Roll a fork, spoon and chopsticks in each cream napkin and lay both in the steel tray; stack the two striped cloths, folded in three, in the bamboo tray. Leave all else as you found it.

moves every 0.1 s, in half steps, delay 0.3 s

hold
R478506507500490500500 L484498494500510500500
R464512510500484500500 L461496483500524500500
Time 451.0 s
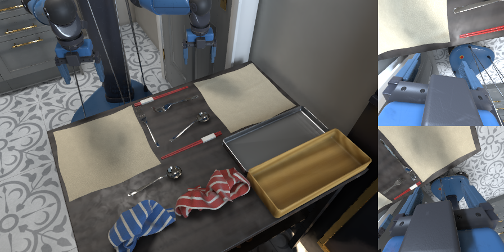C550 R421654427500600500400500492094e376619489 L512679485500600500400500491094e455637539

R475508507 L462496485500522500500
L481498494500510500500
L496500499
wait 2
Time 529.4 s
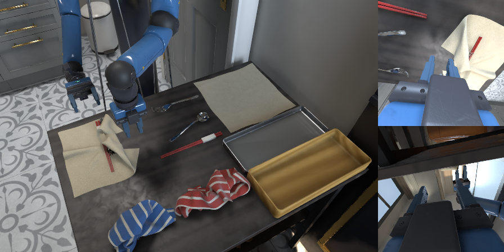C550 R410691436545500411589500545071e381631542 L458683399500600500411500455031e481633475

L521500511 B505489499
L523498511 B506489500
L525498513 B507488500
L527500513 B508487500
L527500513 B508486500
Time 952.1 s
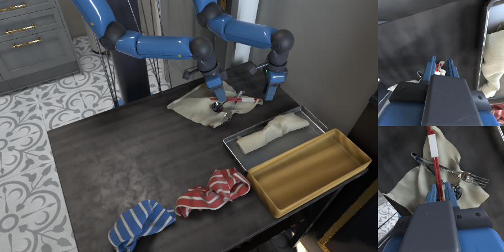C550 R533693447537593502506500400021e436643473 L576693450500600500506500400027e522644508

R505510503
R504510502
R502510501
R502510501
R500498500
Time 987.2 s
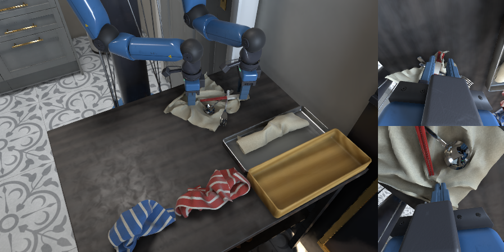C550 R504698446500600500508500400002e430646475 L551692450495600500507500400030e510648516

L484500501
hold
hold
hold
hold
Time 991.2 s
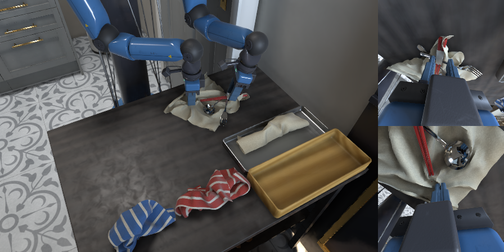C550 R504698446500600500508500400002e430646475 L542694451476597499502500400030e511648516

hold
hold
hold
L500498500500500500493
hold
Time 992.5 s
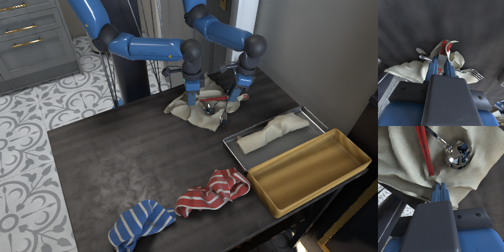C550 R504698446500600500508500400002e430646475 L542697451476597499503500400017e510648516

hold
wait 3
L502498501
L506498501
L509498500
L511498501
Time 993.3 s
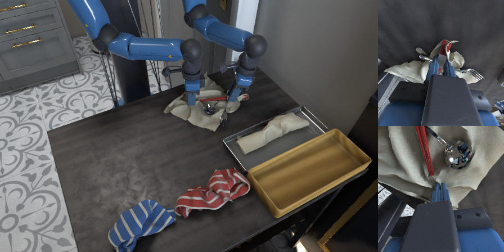C550 R504698446500600500508500400002e430646475 L542697451476597499503500400016e510648516

L511496501
L511496501
L509498500
L509498500
L511496501
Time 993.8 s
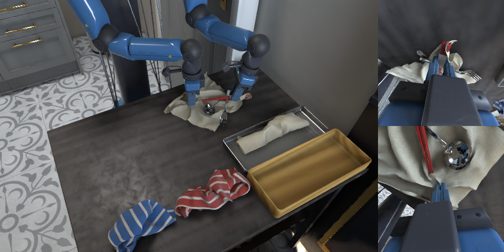C550 R504698446500600500508500400002e430646475 L545696451476597499503500400016e511648516

L511496501
L511496501
L511496501
L509496500
L509496500
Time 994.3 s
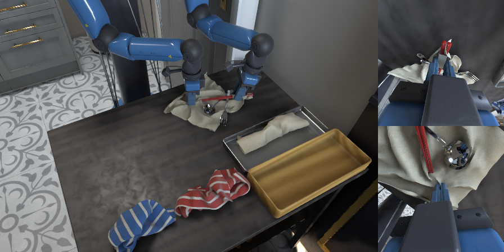C550 R504698446500600500508500400002e430646475 L547696451476597499503500400016e513647515

L511496501
L511498501499500502500
L511498501
L511496501
L509496500
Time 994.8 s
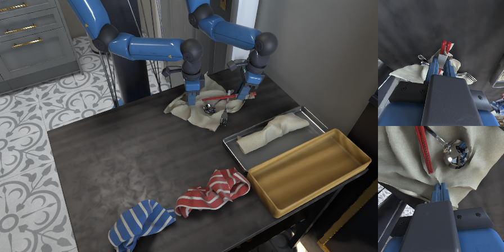C550 R504698446500600500508500400002e430646475 L550695451476597499503500400016e514647514

L509496500
L508498502
hold
hold
L500498500
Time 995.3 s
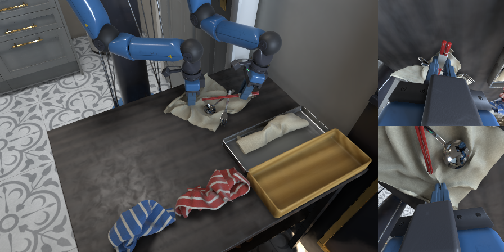C550 R504698446500600500508500400002e430646475 L553694451475597499504500400016e516646513

hold
hold
hold
hold
hold
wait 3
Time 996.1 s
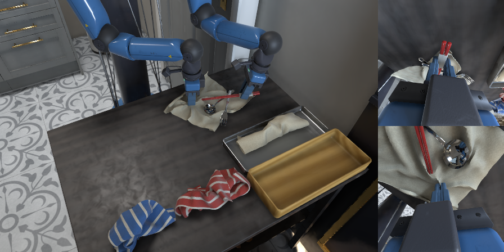C550 R504698446500600500508500400002e430646475 L553694452476597499504500400016e516646513

hold
L504498500
L509496500
L511496501
L511496501
L511496501
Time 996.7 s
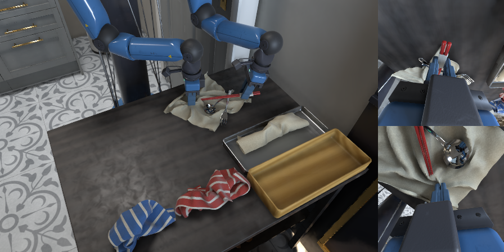C550 R504698446500600500508500400002e430646475 L554694452475597499503500400016e516646512

L511496501
L511496501
L511496501
L511496501
L509494500
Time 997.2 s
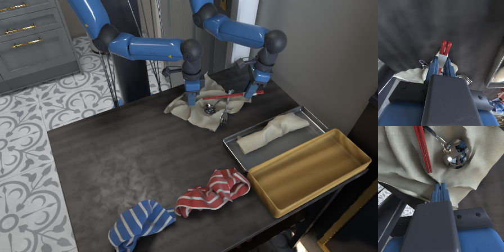C550 R504698446500600500508500400002e430646475 L557693452475597499503500400016e518645512

L509494500
L511496501
L511496501
L511496501
L511496501
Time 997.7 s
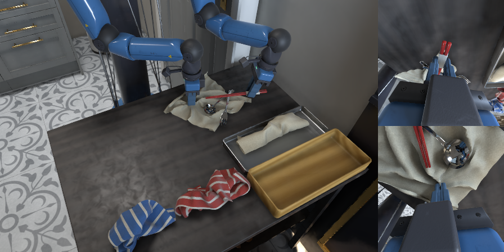C550 R504698446500600500508500400002e430646475 L559692452475597499503500400016e520645511

hold
hold
hold
R496500507500504500500
R494500512500508500500
R495500515500510500500
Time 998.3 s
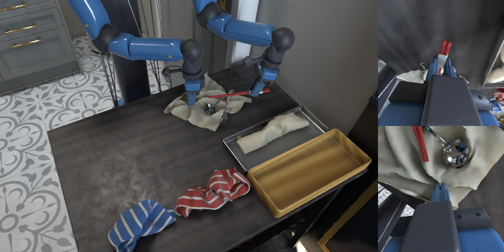C550 R504698446500600500508500400002e430646475 L562691452475597499503500400016e521644510

R495498515500510500500
R494500517500510500500
R494500517500510500500
R495500515500510500500
R495500513500510500500
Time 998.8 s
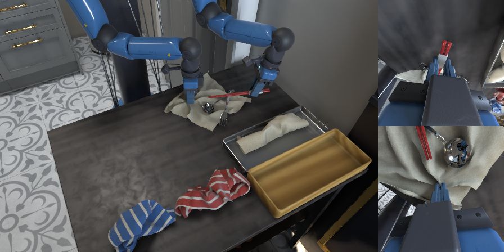C550 R503698449500600500501500400002e428646476 L562691452475597499503500400016e521644510

R495500515501510498500
R495500515501510498500
R495500515500510500500
R495498515500510500500
R495500513500510500500
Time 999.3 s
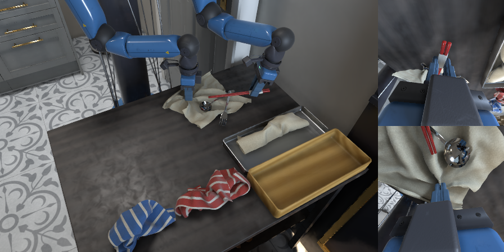C550 R502698453500600500491500400002e426647478 L562691452475597499503500400016e521644510

R496500512502508501500
R495500509
R497500505500502500500
hold
hold
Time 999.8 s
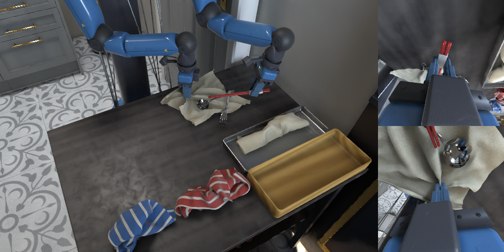C550 R500698457500600500482500402002e424648479 L562691452475597499503500400016e521644510

L514496485499488502500
L526492471500478504500
L531490466499474506500
L531492466499474506500
L531492466498474504500
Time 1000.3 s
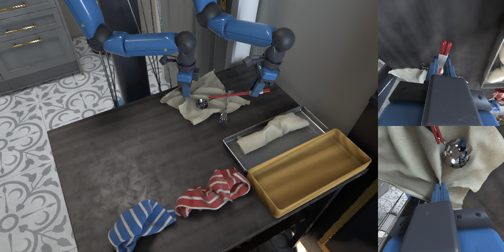C550 R500698457500600500481500402002e423648479 L563691451475597498507500400016e523643509

L529494465498476504500
L530502468499478502500
L531508471499480502500
L527514473500482500500
L523516478500486500500
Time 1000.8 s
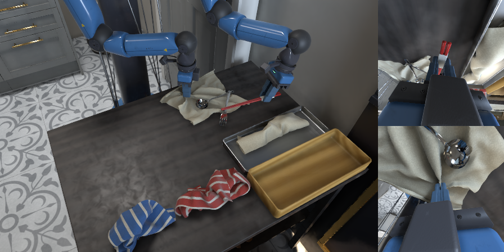C550 R500698457500600500481500402002e423648479 L572689441471595491531500405016e531638502

L516518486498490499500
L511518492498494499500
L504520497
L500520500
L500518500
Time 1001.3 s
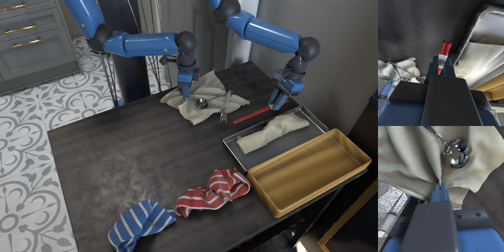C550 R500699457500600500481500402002e423648479 L578693435472595486545500411016e537633498

L500516500
L500510500
L500504500
hold
hold
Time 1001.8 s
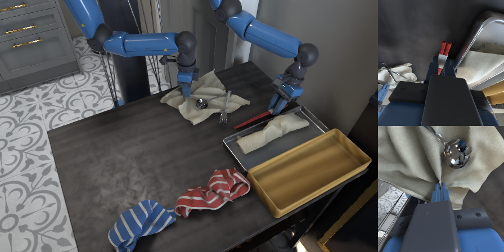C550 R500698457500600500481500402002e423648479 L579698434472595486545500411016e537632497

L497502501
L497506501
hold
L500500500501500498500
hold
L500500500500500500510
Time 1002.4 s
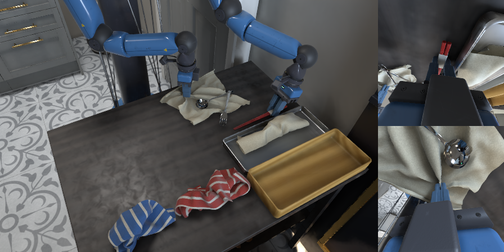C550 R500698457500600500481500402002e423648479 L579700434472595486545500411016e537632497

L499500502500500500508
hold
hold
hold
hold
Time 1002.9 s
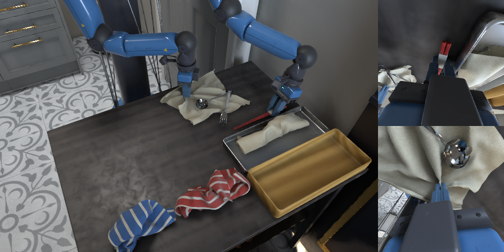C550 R500698457500600500481500402002e423648479 L579700434473595486545500411016e537632497

hold
hold
hold
L500484500
L499470502
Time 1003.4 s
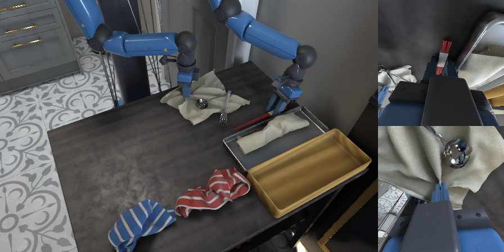C550 R500698457500600500481500402002e423648479 L579700434473595486545500411024e537633497

L495466504
L487472512503500499495
L474478525505500496500
L461484536505500491493
L452490545506500488495
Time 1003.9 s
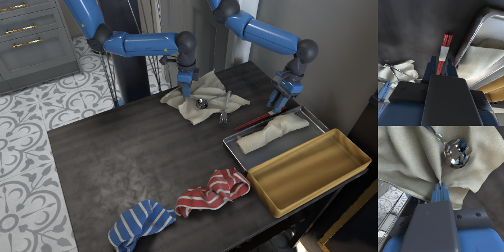C550 R500698457500600500481500402002e423648479 L578694435473595486545500411024e536634498

L449494548506500488493
L450496551506500488500
L450498549506500488500
L451502547508500488500
L452504545508500488497
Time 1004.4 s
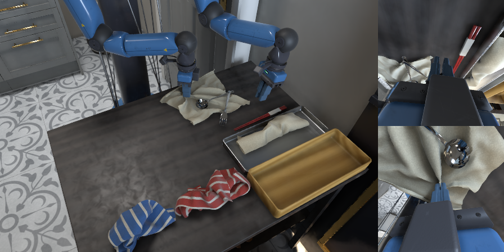C550 R500698457500600500481500402002e424648479 L566691446483598491546500411010e524643508

L453506543505500489500
L456508543505500489500
L460508538506500492500
L465508534505500494500
L477510524503500495500
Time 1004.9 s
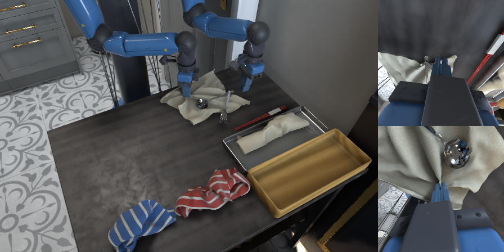C550 R500698457500600500481500402002e423648479 L553692459495600497546500411005e509649521

L487514512502500496500
L494514504
L497512501
L500508500
hold
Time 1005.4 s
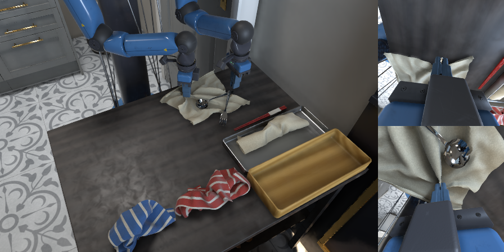C550 R500698457500600500481500402002e423648479 L547695465500600500546500411005e501651529

hold
hold
L498504499
L498508499
L496510498500502500500
L496510498
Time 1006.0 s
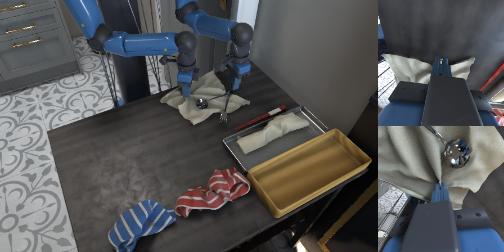C550 R500698457500600500481500402002e423648479 L546696465500600500546500411005e501651529

L496510500
L496508500
L498506499
hold
hold
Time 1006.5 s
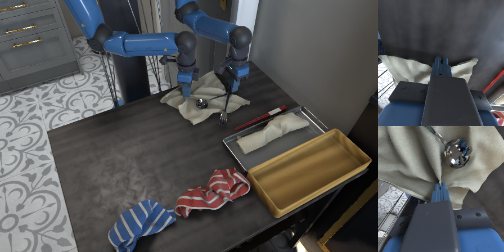C550 R500698457500600500481500402002e423648479 L546699465500600500545500411005e501651530

hold
hold
L500504500
hold
L500504500
L500504500
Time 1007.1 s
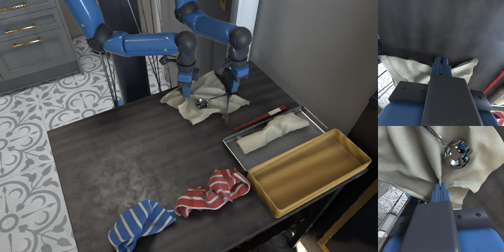C550 R500698457500600500481500402002e423648479 L545699465500600500545500411005e501651530

L500504500
L500506500
hold
hold
hold
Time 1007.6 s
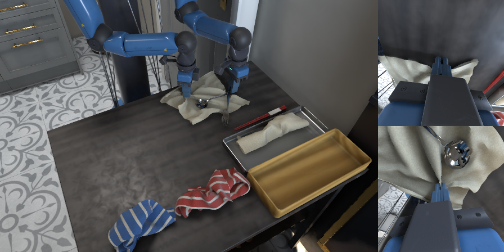C550 R500698457500600500481500402002e423648479 L545700465500600500545500411005e501651530

R490500493
R478500486
R474500485
R475498483 L498502499
R475500483 L500504500
R474500485 L499506502
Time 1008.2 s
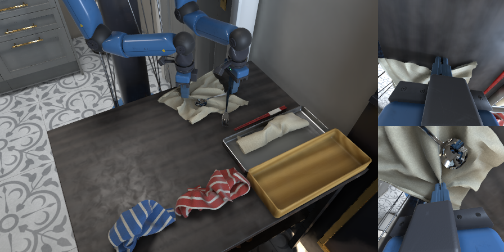C550 R498698456500600500481500402002e422649480 L546700465500600500545500411005e500651530

R474500485
R474500485499502502500 L499504502500500500500
R475500483
R475500483 L499506502
R474500485
